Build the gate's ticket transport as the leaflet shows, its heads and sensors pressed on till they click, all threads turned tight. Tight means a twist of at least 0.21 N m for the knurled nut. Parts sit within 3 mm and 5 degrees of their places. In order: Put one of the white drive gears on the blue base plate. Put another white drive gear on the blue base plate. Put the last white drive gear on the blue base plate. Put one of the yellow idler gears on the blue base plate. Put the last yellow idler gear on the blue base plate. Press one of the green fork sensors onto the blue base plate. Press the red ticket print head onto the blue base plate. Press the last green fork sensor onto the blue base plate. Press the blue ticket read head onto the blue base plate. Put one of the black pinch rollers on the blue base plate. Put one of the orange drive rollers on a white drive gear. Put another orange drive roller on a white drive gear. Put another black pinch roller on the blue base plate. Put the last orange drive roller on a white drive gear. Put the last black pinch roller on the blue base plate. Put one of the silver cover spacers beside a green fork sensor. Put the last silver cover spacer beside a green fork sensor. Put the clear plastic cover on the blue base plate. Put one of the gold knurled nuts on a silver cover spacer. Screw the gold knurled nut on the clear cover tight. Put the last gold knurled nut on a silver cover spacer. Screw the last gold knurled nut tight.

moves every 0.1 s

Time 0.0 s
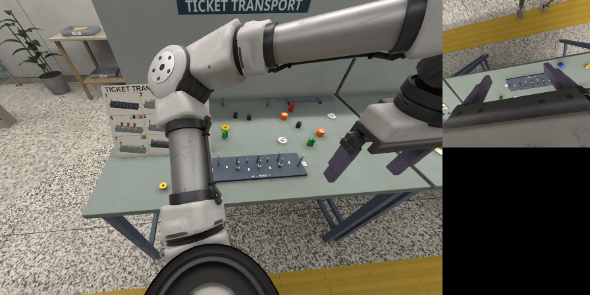C546 R567563295501600499401501487110e487536326

hold
R500497500
R500490500e500491500
R500482500e500482500
R500475500e500476500
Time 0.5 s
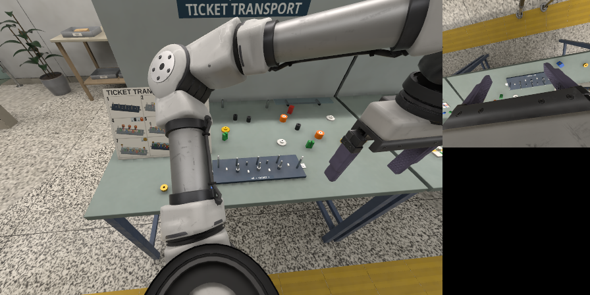C546 R567562295501600499401501487110e487537326

R500474500e501476499
R500476500e501477499
R500481500e500479500
R500488500e499484502
hold
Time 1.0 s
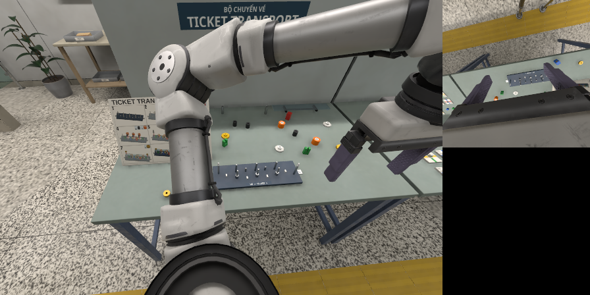C546 R567563295501600500401501487110e487536326

hold
hold
hold
hold
B503501500
B512504499
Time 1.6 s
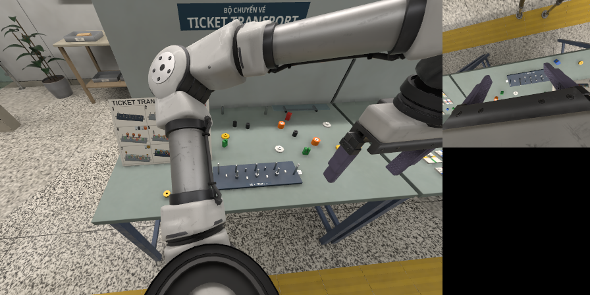C545 R567563295501600500401501487110e487536326

B524509498
B538514497
B549518496
B557521495
B561522495
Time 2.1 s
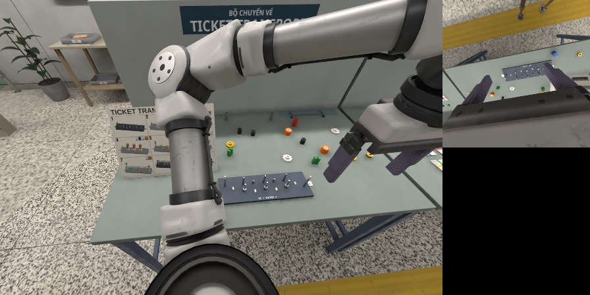C546 R567563295501600500401501487110e487536326

B562522495
B561522495
B556520495
B548518496
B537514497
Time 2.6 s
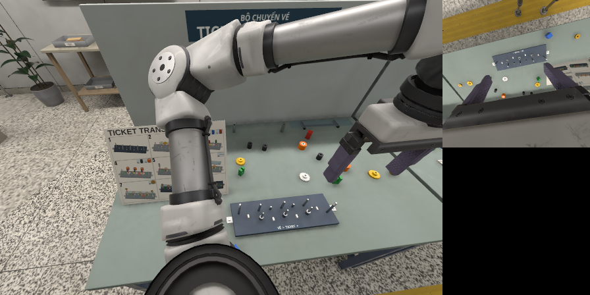C546 R567563295501600499401501487110e487536325

B525509498
B512504499
hold
hold
hold
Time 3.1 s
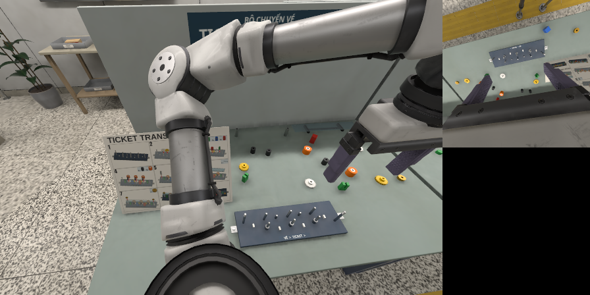C545 R567563295501600499401501487110e487536326

hold
hold
hold
hold
R502504503500497500460
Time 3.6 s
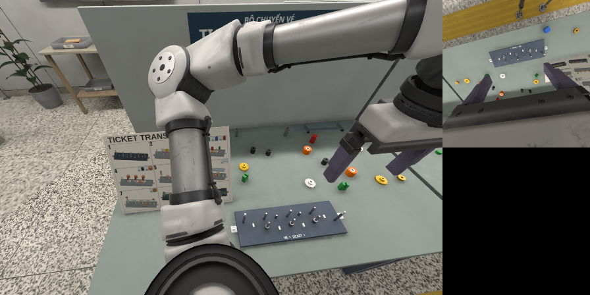C546 R567563295501600499401501487110e487536326

R504510508500493500460
R508520515500486500460
R512529521500479500500
R516536526500472500460
R517539529501467500460e503510506
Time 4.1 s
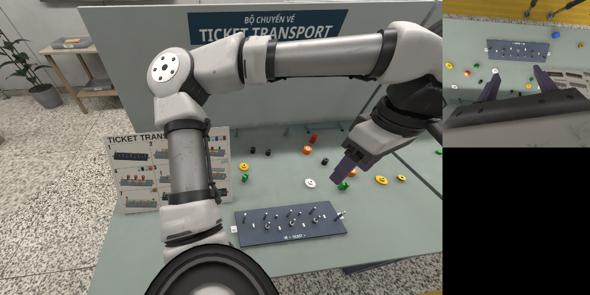C546 R573577305500600500411500454063e486537326

R517540530501464499463e507518510
R518541530500464499500e508516509
R518541531500464499500e510519510
R518541531501464500500e512525512
R519541530501463500500
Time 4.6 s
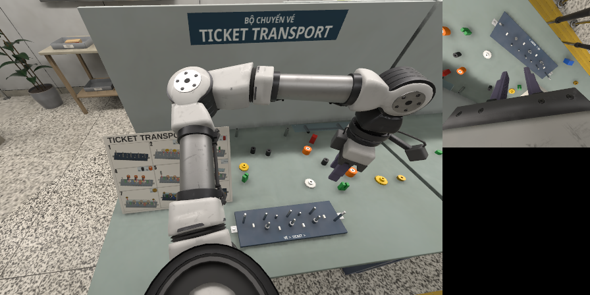C546 R582598320500600500456500410033e491547332

R519541530500463499500
R518541530500464499500
R518541530501464499500
R519541530501464500500
R519541531500463500500
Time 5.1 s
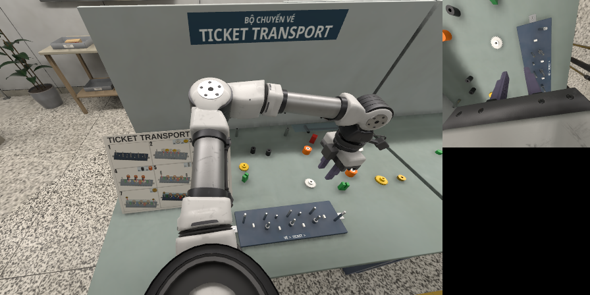C546 R592619336499600500519500402033e499553335

R518541531500463499500
R518541530500464499500
R518540528500466499500
R517538526501470500500
R513533522501476500500
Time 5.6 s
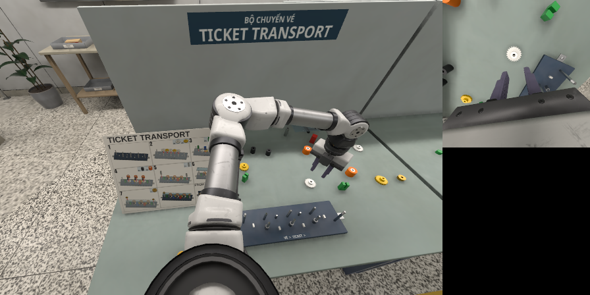C546 R600640350499600500571500429033e510563337

R510527516500483500500
R506519509500490499500
R504513504
hold
R500501500500500500500
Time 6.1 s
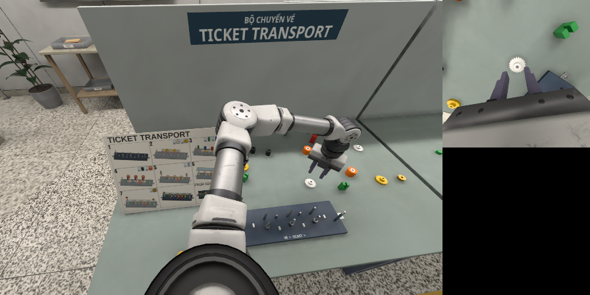C546 R602648353500600500579500439033e514569337

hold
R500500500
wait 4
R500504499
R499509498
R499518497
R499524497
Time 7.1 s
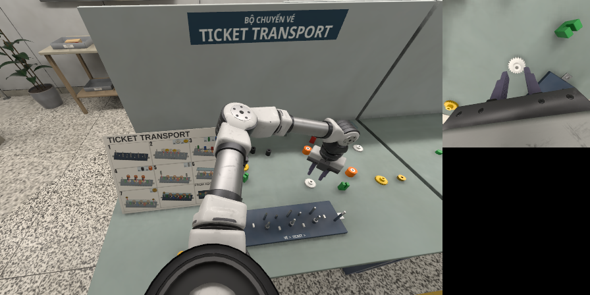C546 R602651353500600500579500439033e514571337

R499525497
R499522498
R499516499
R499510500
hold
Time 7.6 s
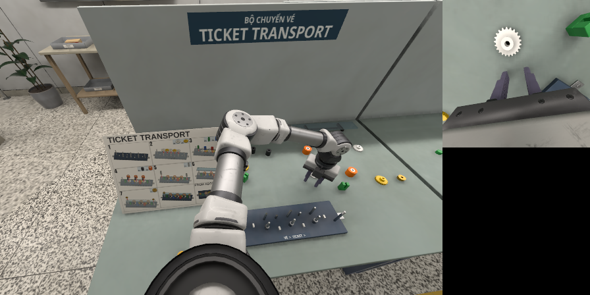C546 R601661352500600500579500439033e515576337

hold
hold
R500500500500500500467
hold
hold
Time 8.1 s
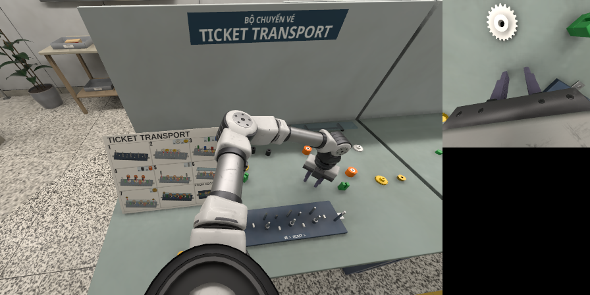C546 R601661352500600500579500439033e515576337

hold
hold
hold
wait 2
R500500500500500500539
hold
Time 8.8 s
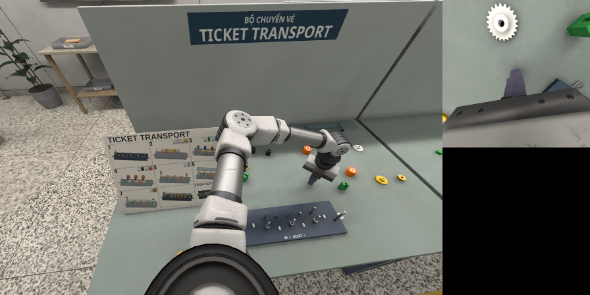C546 R601661352500600500579500439000e515576337

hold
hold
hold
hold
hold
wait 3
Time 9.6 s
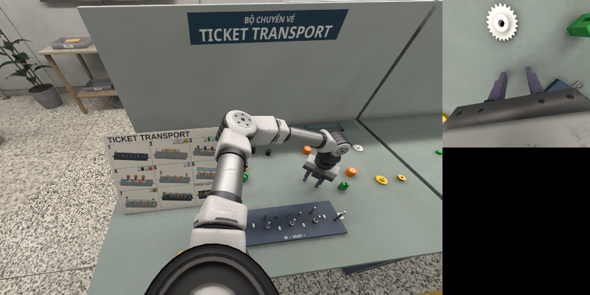C546 R601661352500600500579500439039e515576337

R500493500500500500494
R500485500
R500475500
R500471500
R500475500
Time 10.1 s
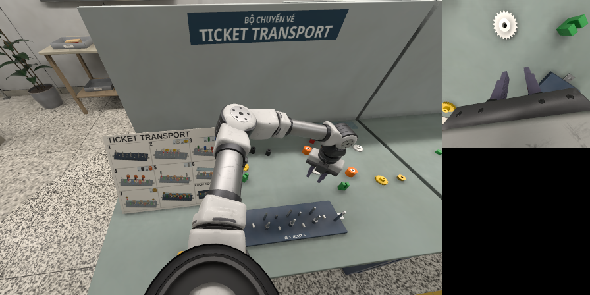C546 R602651352500600500579500439033e514571337

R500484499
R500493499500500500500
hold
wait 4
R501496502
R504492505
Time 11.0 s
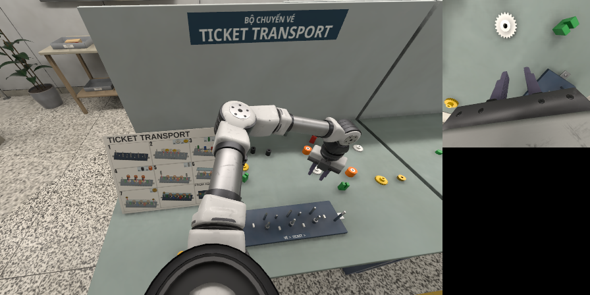C546 R602648352500600500579500439033e513569337

R511490514
R518491522
R523495529
R524500530
R521505527501500500500
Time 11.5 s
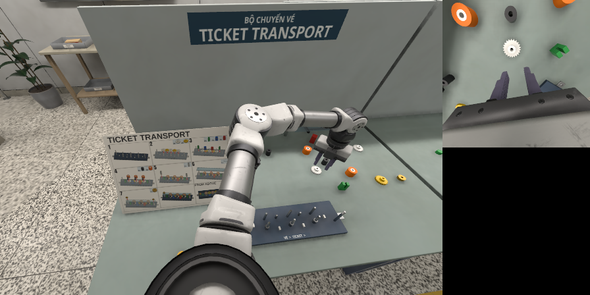C546 R610645363500600499579500439033e525571335

R516507521
R509508512
R504508505
hold
hold
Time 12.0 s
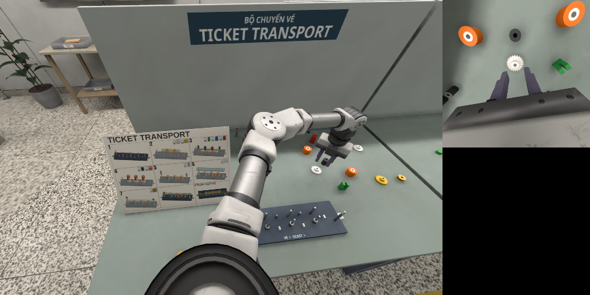C546 R615648368500600500579500439033e532574333

R500500500
hold
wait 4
R500504500
R500509501
R499517501
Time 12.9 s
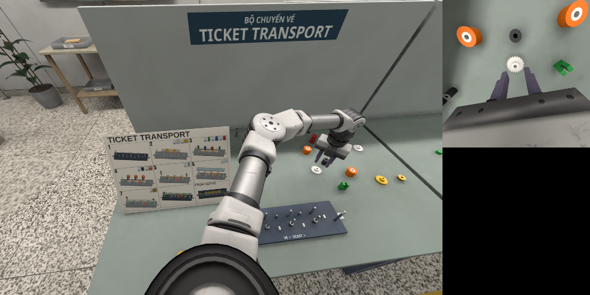C546 R615651369500600500579501439033e532575333

R499523501
R499524500500500499500
R499521500
R499515500
R500509501
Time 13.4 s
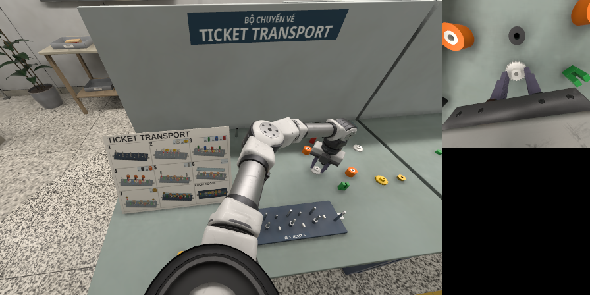C546 R614661369501600500579500439033e532581333

R500504500
R500502500
hold
R500500500500500500467
hold
hold
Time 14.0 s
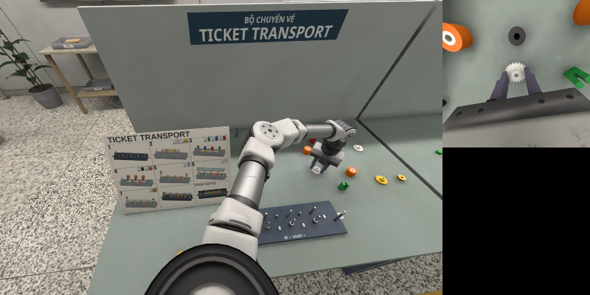C546 R614662369501600501579500439030e532581333

hold
hold
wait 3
R500494500500499500500
R499486499500497500500
R495473495500493500500
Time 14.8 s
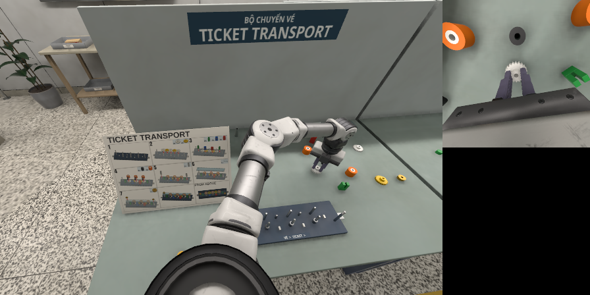C546 R614659369501600501580500440019e532580334

R490463488499490500500
R479461477499486501500
R469466465499484501500
R462477456500483501500
R458487452499483501500
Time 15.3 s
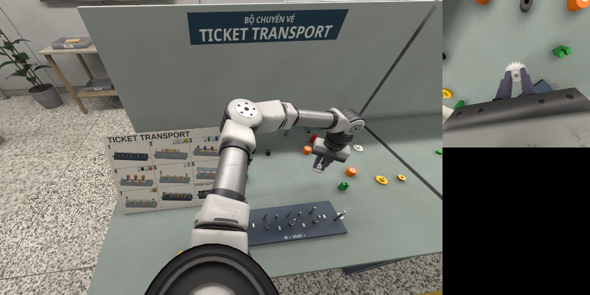C546 R603642356501600501592500461019e514566337

R456496450499483501500e453483500
R456498450499483500500e455486498
R456499450499484500500
R456499450499484501500
R459500453499483501500
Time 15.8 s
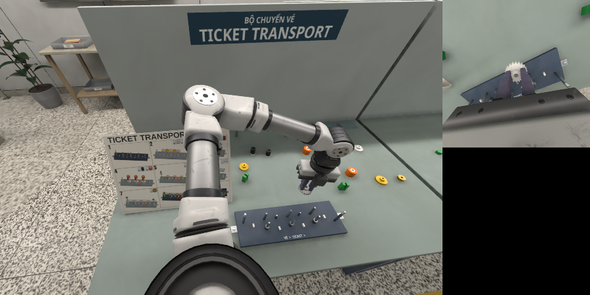C546 R581640331501600501599500489019e492557335

R464501458499483501500
R471503466499486500500
R478506474499489500500
R487507485
R494508493500497501500
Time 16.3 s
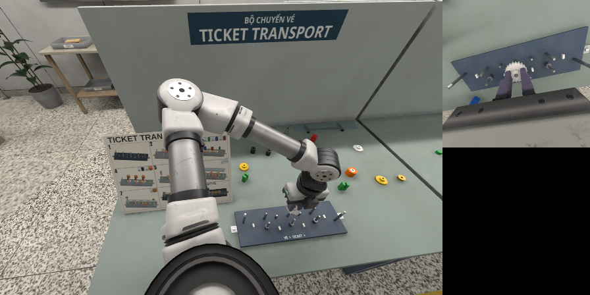C546 R568642316501600500599499511019e482553332

hold
R500502499500500500500
hold
hold
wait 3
R500500501
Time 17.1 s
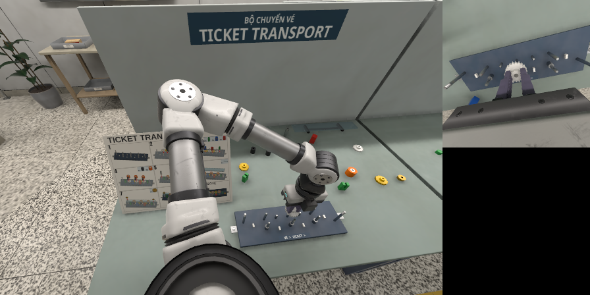C546 R567643315500600500599500512019e482553332

R501501502
R501502503
R501502503
R501502503
R501504502
